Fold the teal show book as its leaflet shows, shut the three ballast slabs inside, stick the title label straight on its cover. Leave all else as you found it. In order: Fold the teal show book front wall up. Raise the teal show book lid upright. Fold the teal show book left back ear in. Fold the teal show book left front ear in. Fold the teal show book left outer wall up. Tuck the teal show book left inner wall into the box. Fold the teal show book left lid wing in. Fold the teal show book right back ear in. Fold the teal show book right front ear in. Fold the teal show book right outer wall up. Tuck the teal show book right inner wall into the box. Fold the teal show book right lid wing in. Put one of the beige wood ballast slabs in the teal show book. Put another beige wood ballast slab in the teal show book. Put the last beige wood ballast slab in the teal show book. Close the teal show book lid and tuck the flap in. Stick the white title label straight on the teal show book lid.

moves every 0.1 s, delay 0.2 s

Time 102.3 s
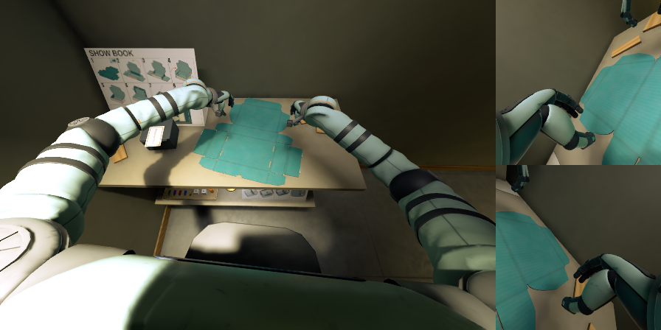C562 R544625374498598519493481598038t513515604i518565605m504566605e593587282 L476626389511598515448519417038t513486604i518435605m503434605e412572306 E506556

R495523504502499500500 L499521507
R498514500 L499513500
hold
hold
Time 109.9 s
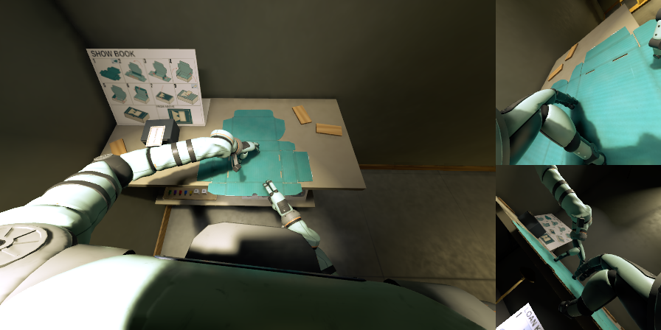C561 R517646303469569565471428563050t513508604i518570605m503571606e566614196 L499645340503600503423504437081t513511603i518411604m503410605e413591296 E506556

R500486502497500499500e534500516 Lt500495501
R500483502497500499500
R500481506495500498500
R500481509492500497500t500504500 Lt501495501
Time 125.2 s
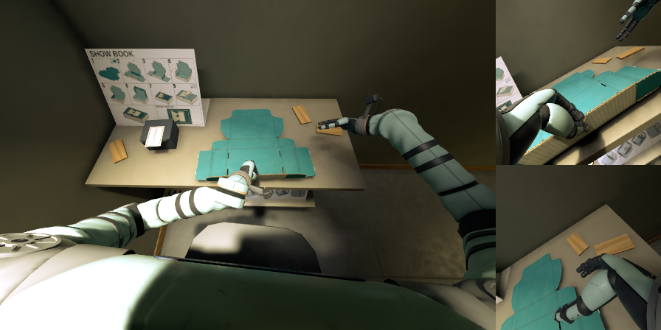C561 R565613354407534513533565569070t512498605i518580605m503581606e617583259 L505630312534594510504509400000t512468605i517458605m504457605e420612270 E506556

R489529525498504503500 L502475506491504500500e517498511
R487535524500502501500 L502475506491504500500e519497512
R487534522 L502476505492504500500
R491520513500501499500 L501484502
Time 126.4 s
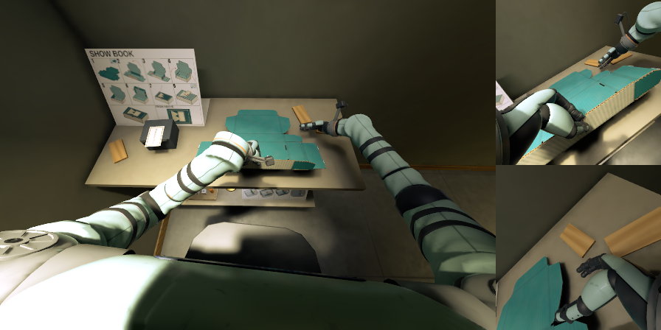C561 R554634371405526518531573560070t512498605i518580605m503581606e596592275 L506613316534593488495489401000t512467604i516458605m503457605e431611278 E506556

R479500500
R482498500500500500500
R482499499 Lt503472485i497521489m500509495
R482499499
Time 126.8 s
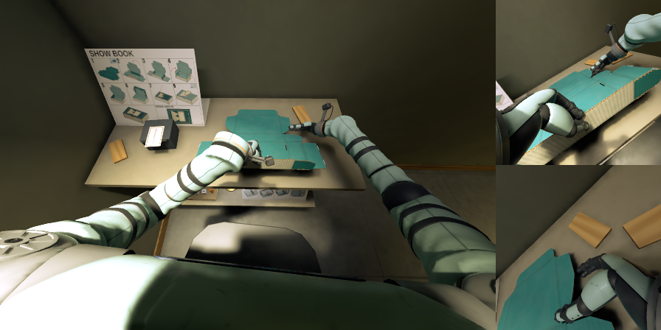C561 R544637372405526517531573561070t512498605i518580605m504581606e591594278 L507613316534593488495489401000t513466604i518456606m504456605e431611278 E506556

R483499499 L499501499
R489499499 L499511497504499500500
L499522496508498499500
Rm499501499 L499526495509499499500
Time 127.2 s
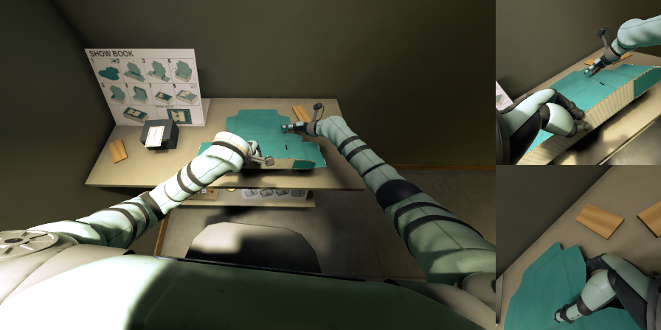C561 R537637372405526517531573561070t512498605i518580605m504580606e588594279 L506614316534593488495489401000t513466604i518456606m504456605e431611278 E506556

L499527494509499500500
R499498499 L499527495509498500500e484500493
L499525495508499499500e486499495
Rm499502500 L499520496506500499500e490499496
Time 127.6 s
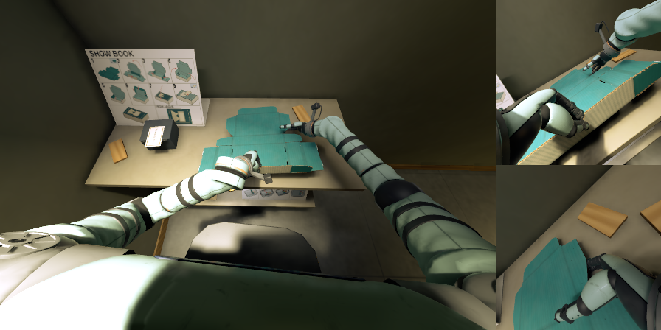C561 R536637372405526517531573561069t512498605i518581605m504580605e588595279 L507625314534594501498502400000t513466604i518457606m504456605e424612273 E506556

L499515498e495499498
L500513499501500500500e497499499
L500511499t502478490i498515493m500506497e498499500
L499505499t501492497i499505498m500502499e499499500
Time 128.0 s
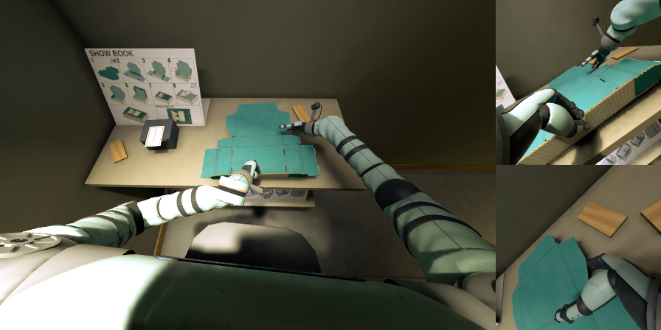C561 R536637372405526517531573561070t512498605i518581605m504580605e588595279 L506635313535593510499511401000t513466604i518457606m504456605e419612271 E506556

Lt500501500i500499500m500499500e500500501
Rm499501501 Lt500501500i501499500m500499500
Ri500500501 Lt500501500i501498500m500498500
Lt500501500i500498500m500498500
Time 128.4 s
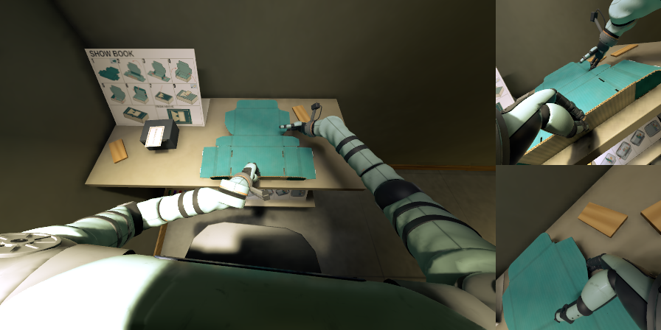C561 R536637372405526517531573561070t512498605i518581605m504581605e588595279 L506638313534593510499512401000t513467605i518456606m504455605e418612270 E506556

Rm499501500 Lt500505500i500493500m500494500
Lt500509500i500490500m500492500
Lt500507500i500492500
Lt500504500
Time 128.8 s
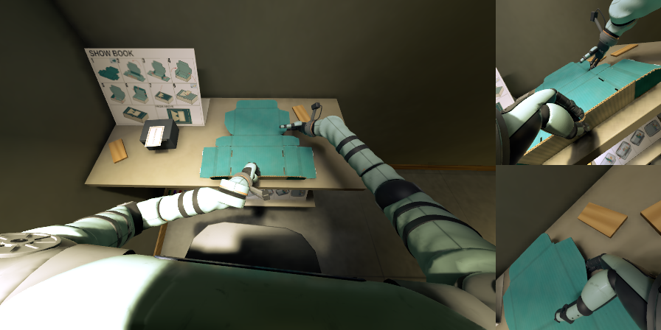C561 R536637372405526517531573561070t512498605i518581606m504581606e588595279 L506638313534593510499511401005t513470605i518453606m504452605e418612270 E506556

Ri501499499m499501499
hold
Rt500502500m499499500
R500499499i500499500m500499500
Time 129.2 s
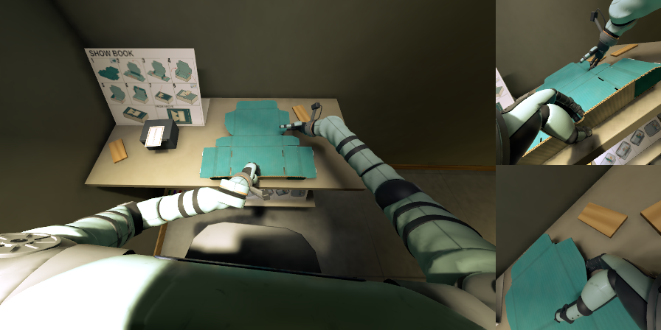C561 R536637372405526517531573561070t512498605i518580606m504581606e588595279 L506638313534593510499511401018t513476605i518445606m504446605e418612270 E506556

R500500500t500509501i499494501m500497500
R500501501t501518501i499488502m500494500
Rt501519500i499488501m500495500
R500500500t501520498i500487500m500495500
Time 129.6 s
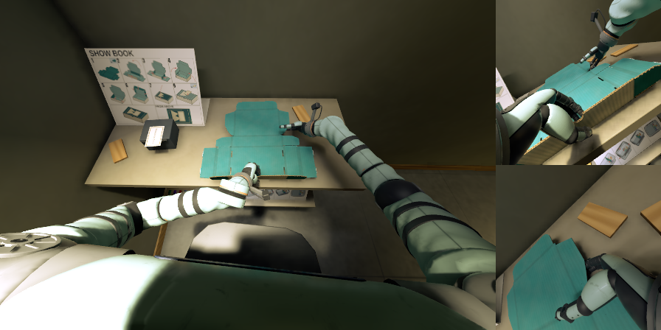C561 R536637372405526517531573561065t513501605i518579605m504578605e588595279 L506638313535593510499511401019t513476605i518445606m504445605e418612270 E506556

R500500501t500511499i500493500 L500497499t500501500i499499500m500498500
R500500501t499489499i501504498m499498500 L500485499t500507500i499493500m500493500
R501500500t499490500i501503498m499493500 L500473500t500512500i500488500m500487500
R500500500t499489500i501505498m499497500 L500469503500502502500t500517500i500484500m500484500e509497509
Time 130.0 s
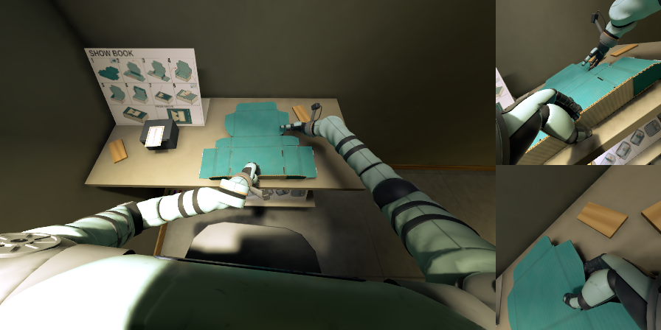C562 R536638373405526517531573561032t514523605i517564606m504571605e587594280 L506637313534593510499511401019t513476605i518445606m504445605e418612270 E506556

R500500501t500498500i500500499m499495500 L502473506500505505500t500515500i500486500m500485500e510494516
R500500501 L504484511500509508500i500491499e509491522
R500501500t500503500i500500501m500497500 L505496515499512511500e507487526
R500501500t501507499i500496501 L506501516499513512500e507485527
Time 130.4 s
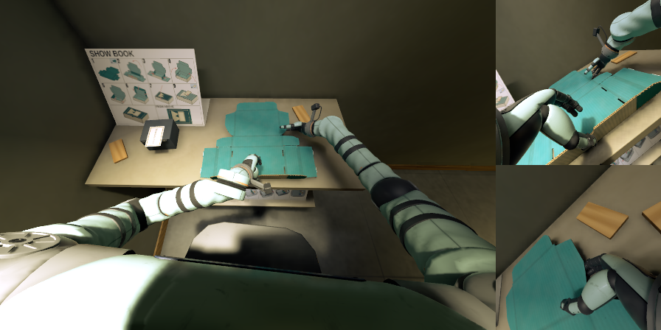C561 R536639374405526517531573561043t512512605i518569604m503565605e586594281 L507626315532594509495511401050t513492605i518429606m504429606e422611274 E506556

R500501501t501516497i500490500m500498499 L506502516499513512500i500499500e507484527
R500501501t502521495i499485498m500496498 L505502516499513512500e507483525
R500501500t499496500i500498500m500504500 L505503516499513511500e507483523
R500501500t499489502m500508502 L504512513499511509500
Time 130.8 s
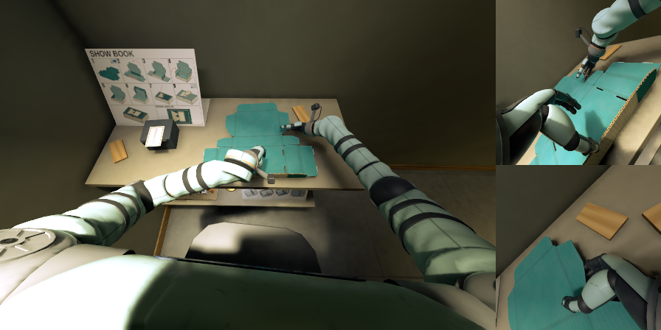C561 R537639375405526517531573561031t513519604i518565605m503560605e585594281 L509626322515599503474507404060t513497605i518425605m504424605e425605285 E506556

Ri500507501m500510502 L503521510499508507500
Ri500504501m500510502 L502526505
Rm499509501 L501528501500501501500
R500501499m499509500 L500526500
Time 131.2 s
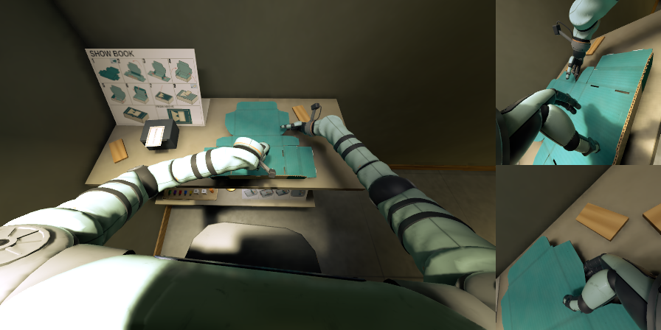C561 R537639375405526517531573561032t513517604i518563605m504560605e585594282 L511632328501600500458500409060t513497605i518424605m504424605e428600293 E506556

L499521500
L499516499
Rm499508500 L500513499
Ri501498500 L500510499
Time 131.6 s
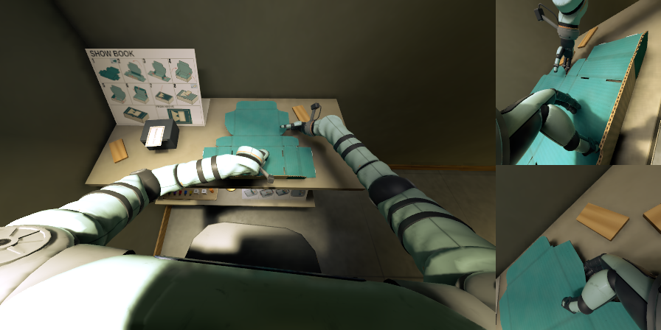C561 R537639375405527517532573561037t513515604i517566606m504563606e585594282 L511644328500600500457500410060t513497605i518424605m504424605e428602290 E506556

Rm498507500 Lt501497500i500502500m500502500
Ri501496499 Lt501492500i500506500m500503500
Lt501488500i500508500m500505500
R501501500500499501500t500503500i500498499m499500500 Lt501491500i500506500m500503500
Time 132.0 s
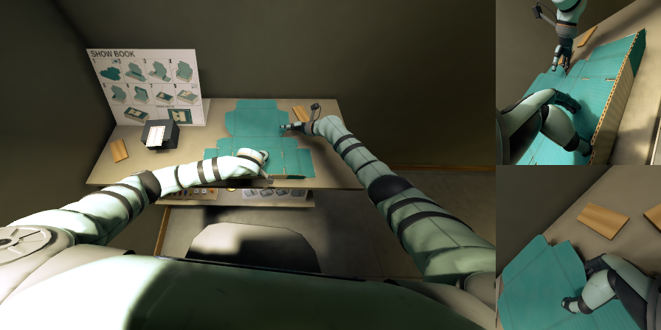C561 R537639376405526517531572561038t513515604i518566606m504564606e584594283 L511645329500600500457500410061t512498605i517425605m503424605e428602291 E506556

R499496501505496499500i500498500 Lt501493501i500504501
R496489502510494498500t501507499i499495499m500497499 Lt501494501i500503501m501501501
R494483499512493498500t501511498i500491499m500495499 Lt501495501i501502501
R493481495513492497500m500496499 Lt501496500i501500500
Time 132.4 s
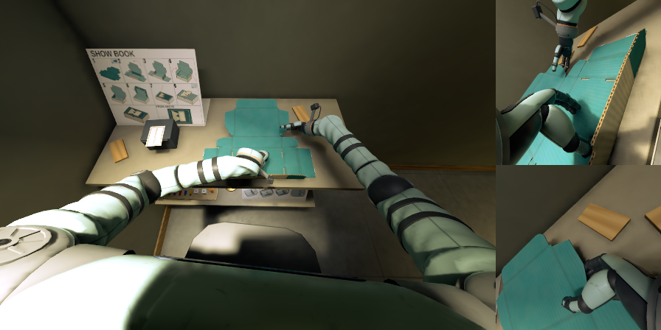C561 R537639376405527515531570565036t513517604i518566605m503564605e584594283 L511645329500600500457500410060t512498604i517425605m503425604e428602291 E506556

R493481492514491497500t500509498i500491499m500497499 Lt501494500i501501500
R493483491514492497500t500503499i500495499 Lt501491500i501503500m500501500
R494483490514492497500t500503499i500494499 Lt501493500i501502500
R495484488514491497500t500499500i500497500m500501500 Lt501494501m500500501
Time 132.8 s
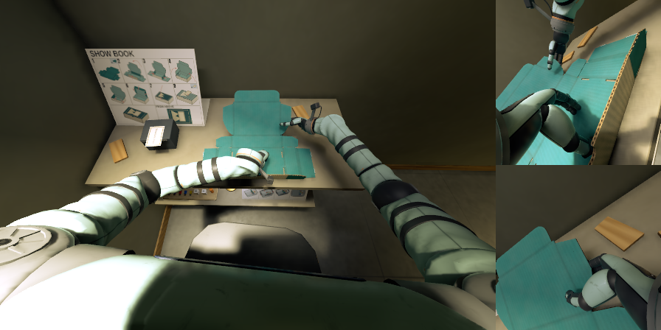C561 R534632374405529510525554580021t514527603i518560605m503560604e587596279 L511645329501600501457501410060t512499604i517426605m503426605e428602290 E506556

R497485487514491498500t500501500i500496500m500499500 Lt501495501i501501501
R499486486514491498500t500498501i500498500m500500501 Lt501496501m500499501
R500488484514491498500t500501500i500497499m500499500 Li501500500
R500489482514491498500t500503499i500496499 Lt501497500
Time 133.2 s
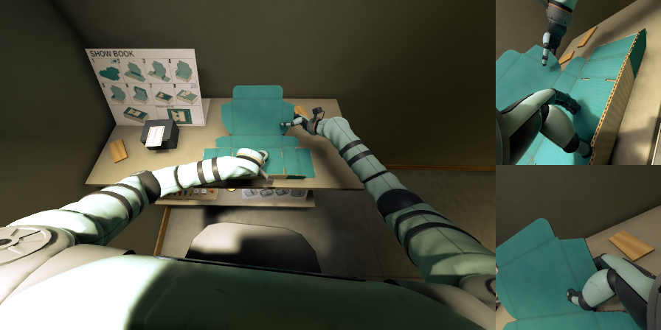C561 R533626369405532505517535592018t514529602i517558605m503559604e590598274 L511645329500600500457501410060t512499604i517426605m503426604e428602290 E506556

R500490479514492498500t501509498i500491498m500494499 Lt501496500
R500492476514494498500
R500495474513494498500i500491498m500495499
R500498474512494498500t500504499i500492499m500496500 Lt501497501
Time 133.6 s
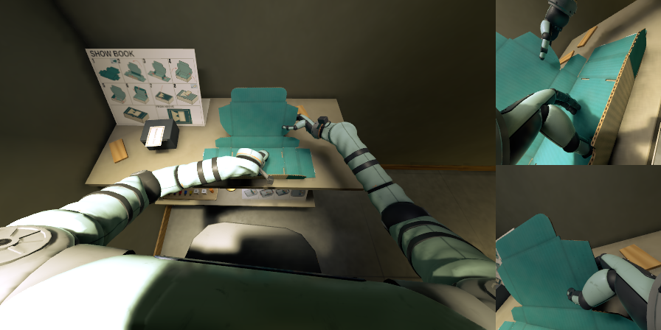C561 R533621360406535500505513599013t514531602i517557604m503558604e593602267 L511645329500600500457500410060t512499604i517426605m503426604e428602290 E506556

R500501474512494498500t500503499i500493499m500496500
R499504474512494498500t500503499
R500506475512494498500t500504499i500494498m500496499
R500508477511495498500 L496509499t501498500i500500501
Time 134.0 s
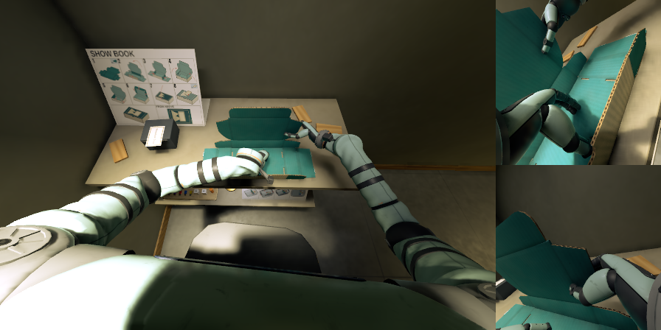C561 R533620349408539500497493600001t514537600i518550604m503552604e594607256 L511645329500600500457500410060t512498604i517425605m503425604e428602290 E506556

R499506486507497498500t500506498m500495499 L482505499e482497499
Ri499495499 L466500500e468493497
L458495502e462491495
R499500499t501507497m500495498 L458490501t499499500e462488494
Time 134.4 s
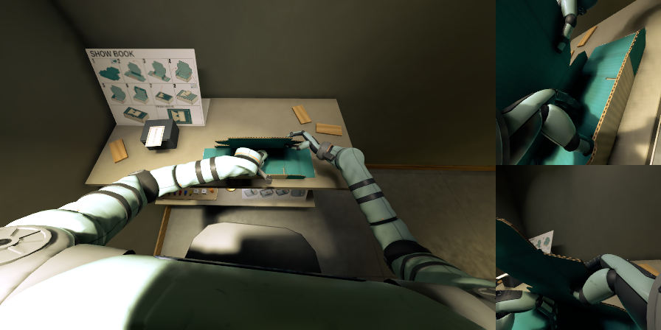C561 R533623340409542501490478597001t514536601i518548604m503552604e592611247 L508645329500600500457500410060t515496605i518424605m504424605e425601291 E506556

Rt501508497 L458487499501498500500t500501500i500499500e463487492
Rm500495498 L458485498502496499500t500501500
Ri500495498 L456484497503494499500
R499501498500499500500m500494498 L454484497504491499500
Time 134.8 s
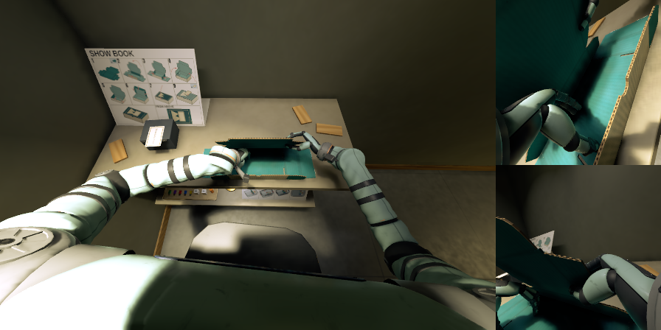C561 R533623339409542500490477597001t514536601i517548604m503551605e593611246 L490642329500600501458501409059t513496605i517425606m503425605e408597287 E506556

R499505493503498499500t502509497 L454484496504489499500
R499509487506497498500 L454483495505489499500
R500511485508496498500 L454483495506489499500m500499500e467478477
R500512485508495498500 L457485496505490499500e470476479
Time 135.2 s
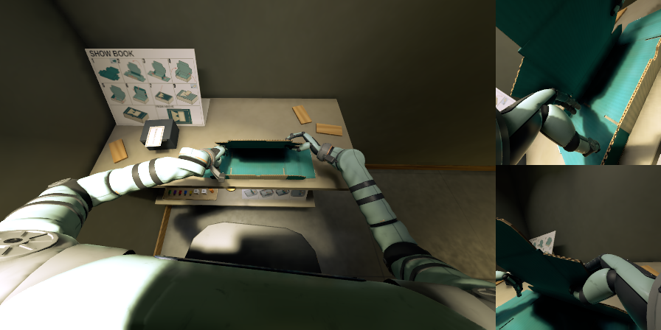C561 R533623338410543500488475596001t514536602i518548604m503551605e592611245 L470635328502600506470507405060t513497605i517424606m503425605e392591277 E506556

R500514486507495498500 L474491498503494500500e483486486
R500515488508495498500 L492496499
R500516489508495498500t502511495i500498499
R500516490506495497500t501509496i500495498
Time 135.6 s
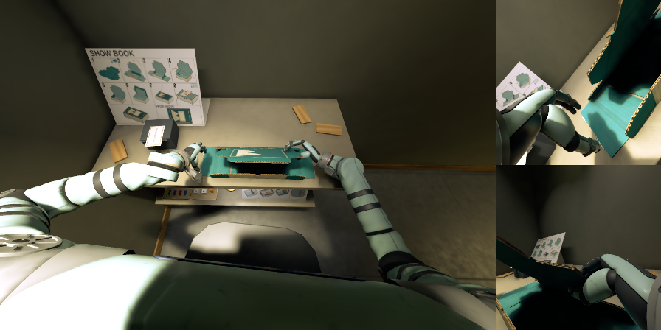C561 R534628332411546500481463591002t513535603i518547604m503553605e589614240 L454629327503599514482514403060t513497605i517424606m503424605e380582269 E506556

R499512493503497498500
hold
hold
hold
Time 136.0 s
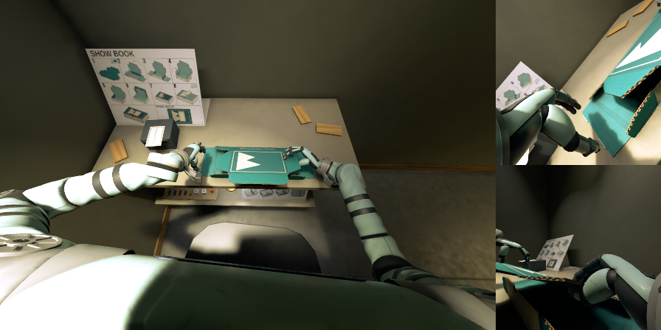C561 R534633329412548501476452585004t512534603i518545603m504556605e585616238 L453629327502599514483514403060t513497605i517424606m503424605e380582269 E506556

hold
hold
L501499500
hold
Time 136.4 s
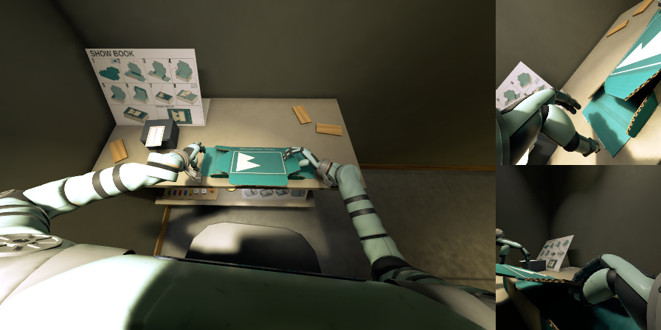C561 R534633329412547501476452584004t511534603i518544603m504556605e585616238 L453629327502599514483514403060t513497605i517424606m503424605e380582269 E506556

hold
R499503499
hold
hold
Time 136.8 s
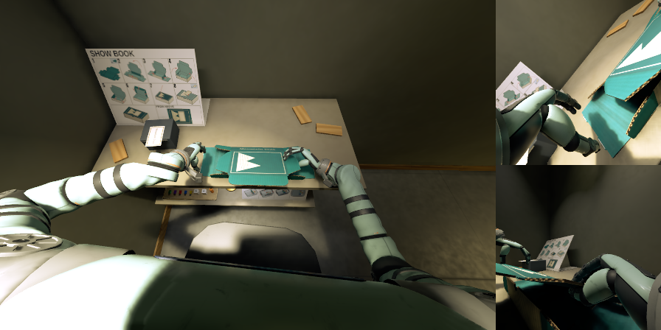C561 R534633329412547501476452584004t511534603i518544603m504555605e585616238 L454629327502599514483514403060t513497605i517424606m503424605e380583269 E506556

hold
hold
Rt504517492i499493497m500488496
Rt504521490i499491496m500486496
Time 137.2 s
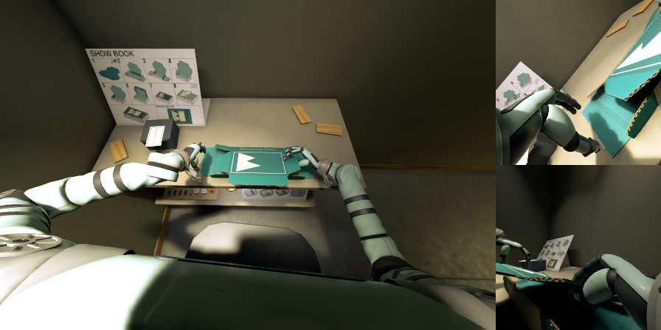C561 R534633329412548501475452584003t511534603i518544603m504555605e585616238 L454629327502599514483514403060t513497605i517424606m503424605e380583269 E506556

hold
Ri499491496
Rt505521489
hold
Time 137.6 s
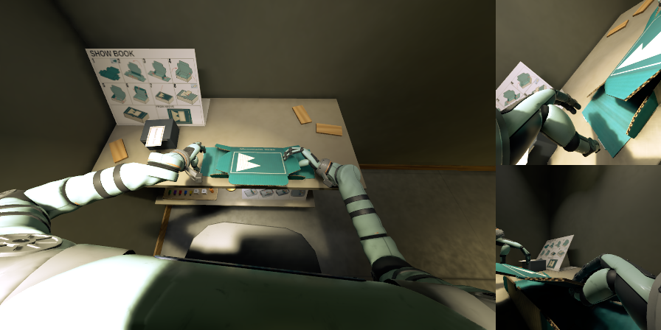C561 R534633329412548501476452585003t511534603i517544603m504555605e585616238 L454629327502599514483514403060t513497605i517424606m503424605e380583269 E506556

hold
hold
hold
hold
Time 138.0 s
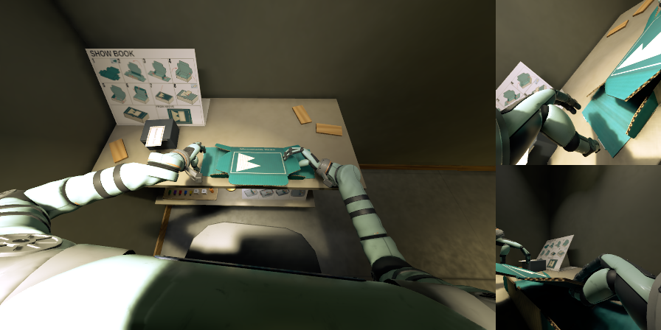C561 R534633329412547501476452585003t511534603i516544603m504555606e585616238 L454629327502599514483514403060t513497605i517424606m503424605e380583269 E506556

hold
hold
hold
hold
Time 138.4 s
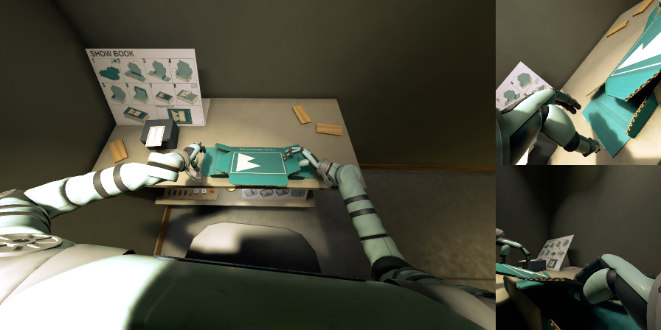C561 R534633328412547501476453585003t511534603i516544603m504554606e585616238 L454629327502599514483514403060t513497605i517424606m503424605e380583269 E506556

hold
hold
hold
hold
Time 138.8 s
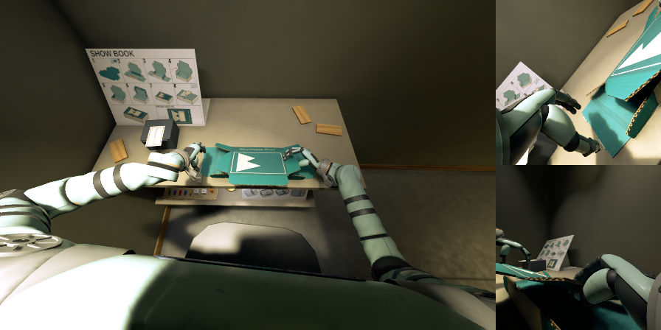C561 R534633328412547501476453585002t511534603i516544603m504554606e585616238 L454629327502599514483514403060t513497605i517424606m503424605e380583269 E506556

hold
hold
hold
hold
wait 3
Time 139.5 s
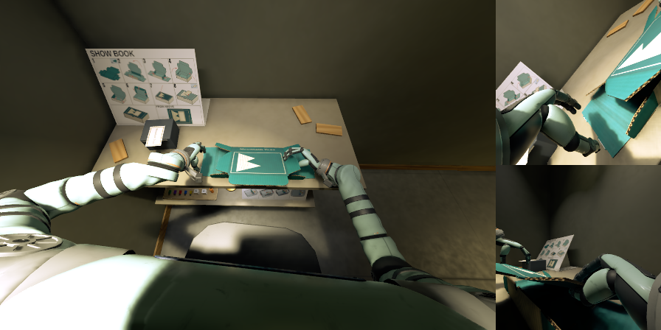C561 R534633328412547501476453585002t511534603i516544603m504554606e585616238 L454629327502599514483514403060t513497605i517424606m503424605e380583269 E506556

hold
hold
hold
hold
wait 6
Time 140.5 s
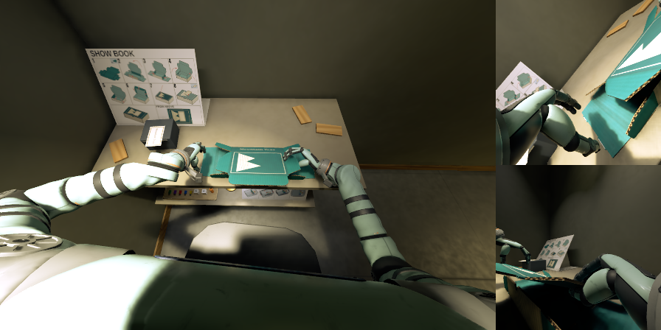C561 R534633328412548501476453585002t511534603i516544603m504554606e585616238 L454629327502599514483514403060t513497605i517424606m503424605e380583269 E506556

hold
hold
hold
hold
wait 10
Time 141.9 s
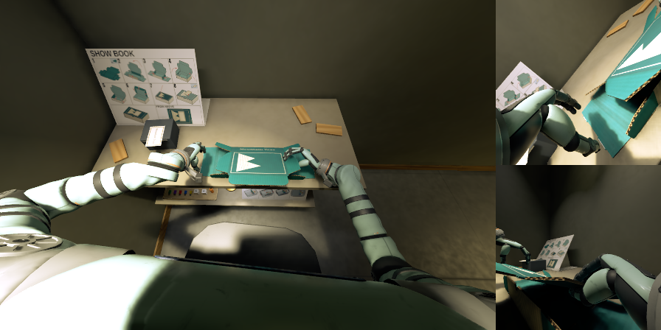C561 R534633328412548501475453585002t511534603i516544603m504554606e585616238 L454629327502599514483514403060t513497605i517424606m503424605e380583269 E506556

hold
hold
hold
hold
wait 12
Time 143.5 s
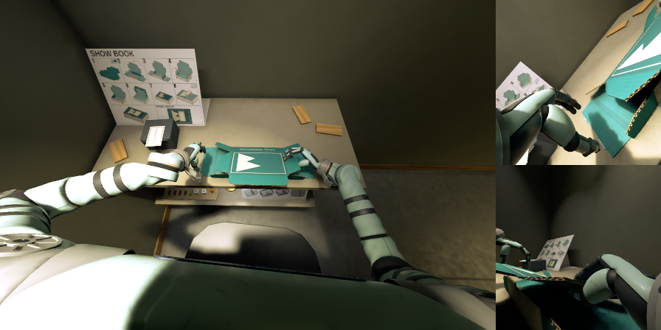C561 R534633328412548501475453585002t511534603i516544603m504554606e585616238 L454629327502599514483514403060t513497605i517424606m503424605e380583269 E506556

hold
hold
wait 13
R499501501497500499500
R499494506493502501500
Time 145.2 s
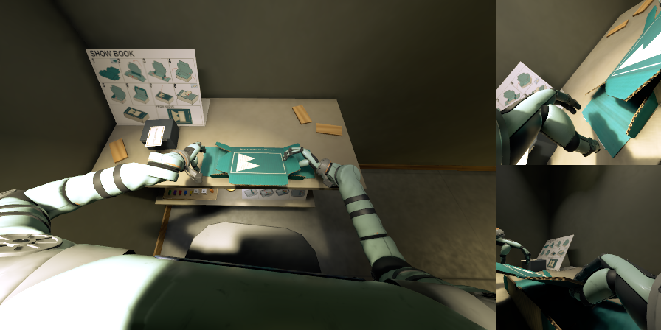C561 R534633328412548501475453585002t511534603i516544603m504554606e585616238 L454629327502599514483514403060t513497605i517424606m503424605e380583269 E506556

R499486511489504502500
R499483515487505502500
R500483517487506503500
R500485518487506503500
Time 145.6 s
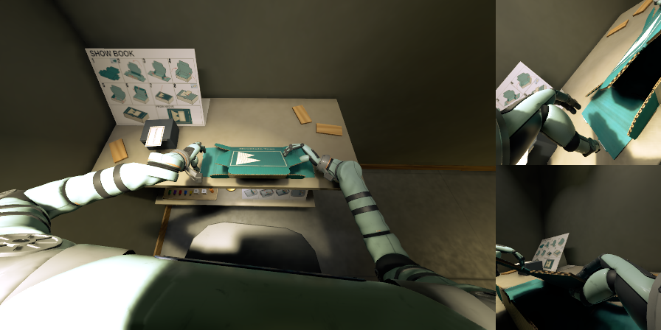C561 R533629332411546500480461590001t511534603i516544603m504552606e587615239 L454629327502599514483514402060t513497605i517424606m503424605e380583269 E506556

R500486520487506503500i501490495m500491496
R500488522487506502500
R500491521488505502500t503515493i500492496m500495497
R500493517489505502500t500505498i498497498m500499499
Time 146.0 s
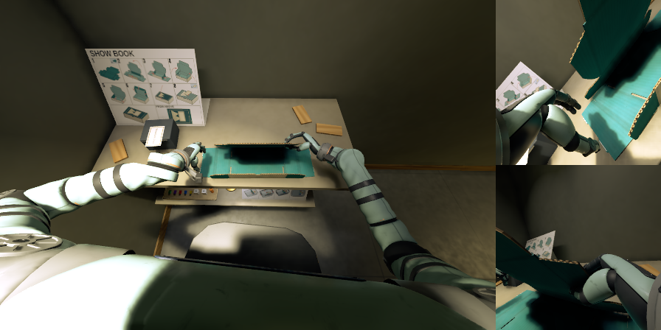C561 R533623340409541499490479597000t512535602i518544603m503550605e593611246 L454629327502599514483514403060t513497605i517424606m503424605e380583269 E506556

R500495512491505502500t499499500i498500500m500501500
R500497510492504502500t499498500i499500500m500502500
R500498510493503502500t499498500i499501500m500503500 L500499500499500499500t500497500m500503500
R500498511493503501500t499498500i499502500m500504500 L501500507497500494500t500495500i500506500m500505500
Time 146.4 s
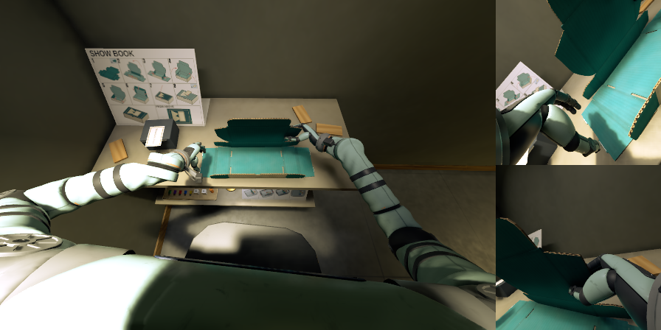C561 R533620348407538500497495600002t513534603i517546603m503550605e596607254 L454629327502599514483514403060t513497605i517424606m503424605e380583269 E506556

R500499511493503501500t499493501i499507501m500506501 L501502515496500490500i500508500m500505500
R499499510494503501500t500487501i500514501m500508500 L501502518495501488500t500495500i500503500m500505500
R502499509495502500500t501493501i501508501m500502500 L501501518495501487500i500503500
R522499505497501500500t501491501i502509501m500505500 L501501518496501487500t500496500
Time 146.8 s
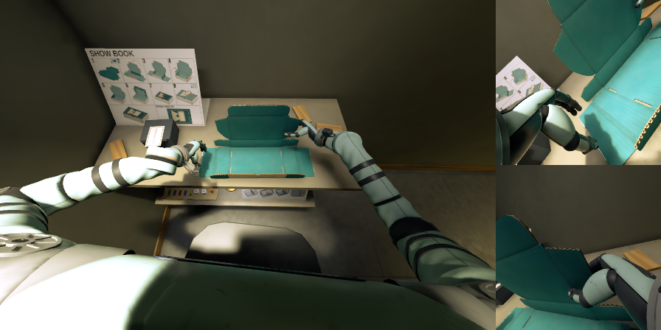C561 R533620353407536500502506600011t512529603i516550604m503555605e596604259 L454630331512599509484511402051t513493605i517430606m503429605e379581269 E506556

R540499499499500499500t501489501i501511501m500509500 L502501518496501487500t500488499i500508499m500504499
R538498490502496494500t500484501i501516501m500514500 L502501518495501488500t499500500i500499500m500501500
R527497482504493490500t500484500i500515500m500515500 L502502518495501488500t500502500i500499500
R513497478504492487500i500509500 L502502518495501487500
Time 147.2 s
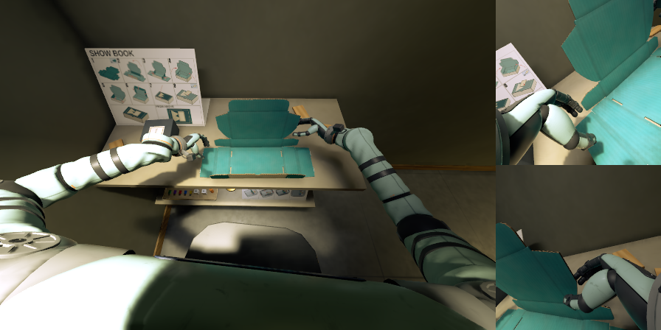C561 R544620354407538499502509600034t513517604i517564605m503563605e599601260 L456631339532595501484506402039t513485604i517434605m503433605e379578272 E506556

R502497477504491486500 L501503517495501487500
R497497477504490486500 L501503517495501488500t500501500
R495497477504490486500 L501502517496500489500
R494498478504491486500t500499500 L500499511498500493500
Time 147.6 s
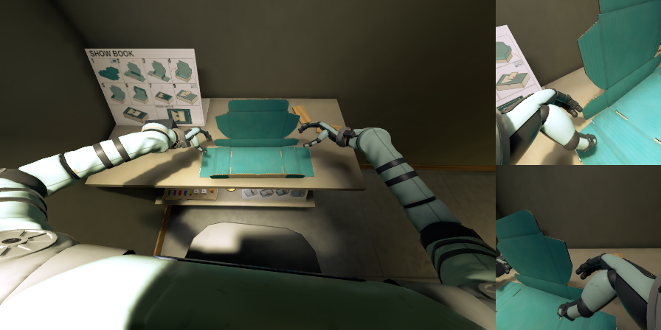C561 R549620344417556491491504600059t512504604i517576605m503576605e607597255 L457633347549587492483501402045t513489604i517432606m503432605e380575277 E506556

R493498479505491486500 L500498503
R489499483505491486500e503495502
R484501486505491485500e499498507
R478502491505492485500e495500513 Le500498502
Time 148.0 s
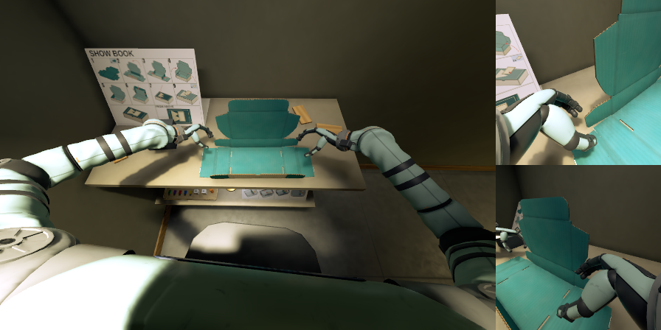C561 R547621335434573485478500598061t512503604i517576605m503576605e613593252 L457633351556582489482499402045t513489604i517432606m503432605e382573281 E506556

R474504496505493485500 L500499499
R471504499506494485500
R470504499507494485500
R470505499507494485500
